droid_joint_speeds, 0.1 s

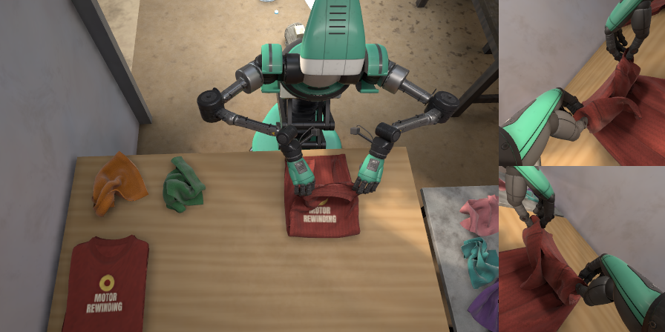R joints 116 51 -78 112 72 -65 38, 596 -89 963, 20 9 -98, 87 44 22, 1, tips 17 45 122, 20 62 126, 4 60 126, -13 55 122, -28 55 109. L joints 112 53 -73 115 70 -69 41, 586 102 960, 19 -8 -98, -90 40 -20, 2, tips 17 -46 120, 20 -63 126, 4 -62 125, -13 -57 122, -27 -58 109. Torso joints 109. Base. Camera 1041 -292 2176, -40 0 -92, 0 100 0

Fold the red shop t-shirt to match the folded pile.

[-0.15, 0.21, -0.04, 0.40, -0.23, 0.12, 0.14, 1.00, 0.000, 0.000, 0.000, 0.000, 0.000, 0.000, 0.000, 0.000, 0.000, 0.000, 0.000, 0.000, 0.000, 0.000, 0.000, -0.15, 0.17, -0.03, 0.34, -0.15, 0.11, 0.15, 1.00, 0.000, 0.000, 0.000, 0.000, 0.000, 0.000, 0.000, 0.000, 0.000, 0.000, 0.000, 0.000, 0.000, 0.000, 0.000, 0.000, 0.000, 0.000, 0.00]
